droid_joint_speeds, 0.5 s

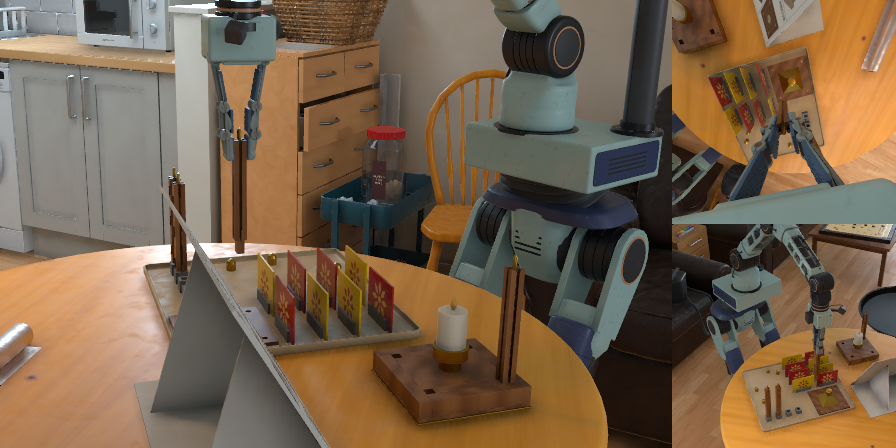R joints 3 39 -8 73 5 68 -79, 615 -85 274, 0 0 -100, 93 -38 0, 17. Torso joints 382. Base. Camera 1332 952 535, -63 -72 -29, -76 65 2

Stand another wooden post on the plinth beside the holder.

[-0.37, -0.06, 0.06, 0.07, -0.05, -0.02, 0.43, 1.00, 0.000, 0.000, 0.000, 0.000]
